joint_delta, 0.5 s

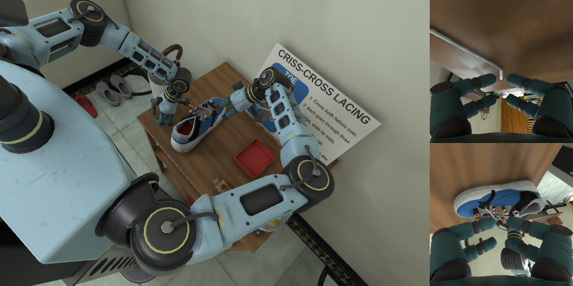R joints 78 34 -91 79 -64 72 41, 485 -65 161, -26 50 -83, -96 -1 29, 14, tips 19 -15 109, 19 15 109, -19 15 109, -19 -15 109. L joints 76 23 -115 83 -83 83 -60, 359 151 13, -44 24 -87, -49 -87 1, 14, tips 19 15 109, 19 -15 109, -19 -15 110, -19 15 110. Torso joints 717. Base. Camera 87 -280 820, 38 21 -90, 63 -77 9

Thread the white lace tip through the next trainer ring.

R500500500500500500500500t500500500i500500500m500500500r500500500 L492494496492491492497499t500497500i500502500m500502500r500498500 B500500500
